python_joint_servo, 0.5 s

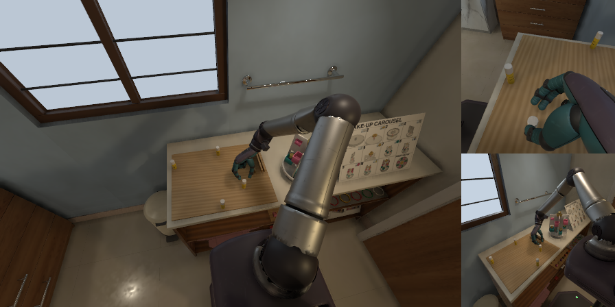R joints 36 62 31 88 4 63 -86, 442 -13 109, -50 1 -87, 17 98 -9, 31, tips 15 24 124, 24 70 125, 6 70 126, -10 40 66, -22 39 60. Torso joints 794. Base. Head -11 52. Camera 17 138 852, 60 -12 -79, -20 -98 0
arm.servo_j([0.632, 1.087, 0.534, 1.533, 0.076, 1.101, -1.493])
arm.gripper.move(0.031)
arm.move_thumb(0.015, 0.024, 0.124)
arm.move_index(0.024, 0.070, 0.125)
arm.move_middle(0.006, 0.070, 0.126)
arm.move_ring(-0.010, 0.040, 0.066)
arm.move_little(-0.022, 0.039, 0.060)
torso.move(0.794)
base.move(0.000, 0.000, 0.000)
head.move(-0.199, 0.908)

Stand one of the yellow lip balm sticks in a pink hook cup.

arm.servo_j([0.618, 1.159, 0.516, 1.502, 0.061, 1.072, -1.508])
arm.gripper.move(0.025)
arm.move_thumb(0.015, 0.028, 0.124)
arm.move_index(0.024, 0.067, 0.125)
arm.move_middle(0.006, 0.067, 0.125)
arm.move_ring(-0.011, 0.040, 0.066)
arm.move_little(-0.021, 0.039, 0.059)
head.move(-0.196, 0.908)
